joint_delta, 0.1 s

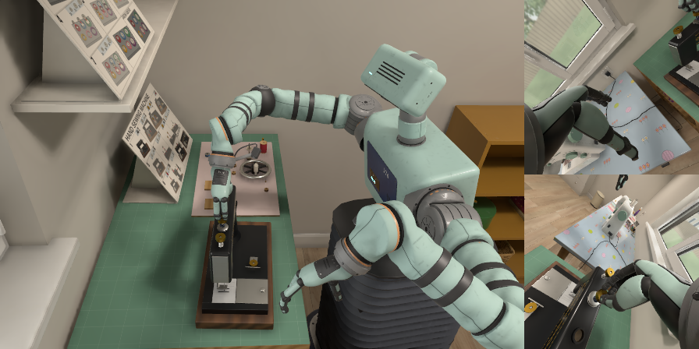R joints 99 41 -63 88 116 -75 17, 538 32 275, 0 -1 -100, 32 95 -1, 6, tips 13 30 104, 20 49 106, 5 48 105. L joints 14 93 32 125 122 -106 74, 413 363 343, 0 0 -100, -100 0 0, 81, tips 13 10 103, 18 -89 104, 3 -90 105. Torso joints 189. Base. Camera 604 809 966, -16 -79 -59, -98 18 3

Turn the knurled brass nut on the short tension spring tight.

R480430562350696342188501t500500500i499500500 L499499500500500499500500 B500500500
